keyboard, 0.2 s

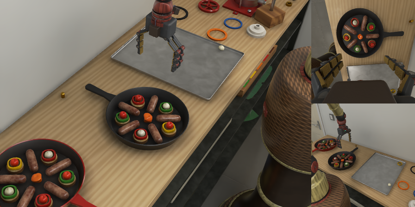R 78 988 1267, 0 100 -1, -84 1 54, 132. Base. Camera 1226, 5 68 73, 100 -7 0

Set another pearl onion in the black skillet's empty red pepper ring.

> d13 w44
